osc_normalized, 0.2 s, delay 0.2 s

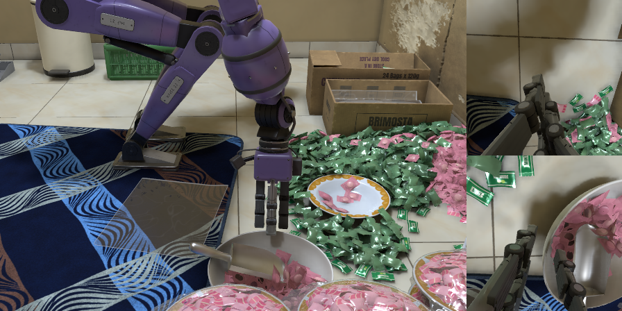R 360 -576 117, -2 -26 -97, -9 -96 26, 32. L 341 220 215, 9 2 -100, 96 25 9, 0. Camera 276 -1444 745, 0 88 -47, 100 0 0

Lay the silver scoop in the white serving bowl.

[0.002, -0.014, -0.046, 0.000, 0.000, 0.000, 0.50, 0.000, 0.000, 0.000, 0.000, 0.000, 0.000, 1.00]
